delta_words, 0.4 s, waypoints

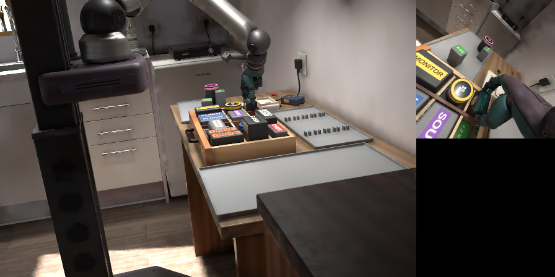R 113 355 1479, 1 100 0, -16 0 99, 55, tips 15 11 124, 24 80 125, 6 80 125, -10 42 56, -22 42 51. Base. Camera 1195, -3 31 95, 100 10 0

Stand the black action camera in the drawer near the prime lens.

R right 1 down 16 near 2 tipaway 2 close 14t500501500i500500500m500500500r500500500l500500500 B500500500
